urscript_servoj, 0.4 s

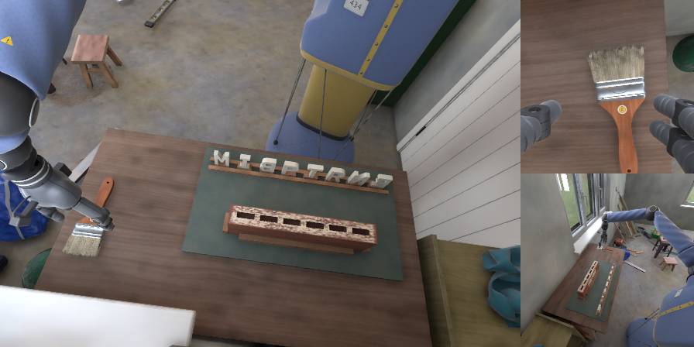R joints 114 31 -132 65 -63 31 -155, 997 -394 85, 9 9 -99, 17 -98 -7, 98, tips 0 -61 177, 15 59 178, -15 59 178. Torso joints 551. Base. Camera 1011 18 736, -44 -14 -89, -45 89 8
servoj([1.9814, 0.5455, -2.3028, 1.1308, -1.1060, 0.5439, -2.6983])
rq_move(91)
set_thumb([0.000, -0.061, 0.177])
set_index([0.015, 0.059, 0.178])
set_middle([-0.015, 0.059, 0.178])
set_torso([0.551])
set_base([0.000, 0.000, 0.0000])

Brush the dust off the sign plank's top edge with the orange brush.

servoj([1.8950, 0.3987, -2.3956, 0.8961, -1.1993, 0.6427, -2.9894])
rq_move(90)
set_thumb([0.000, -0.062, 0.177])
set_index([0.015, 0.060, 0.178])
set_middle([-0.015, 0.060, 0.178])
set_base([0.000, 0.000, -0.0007])
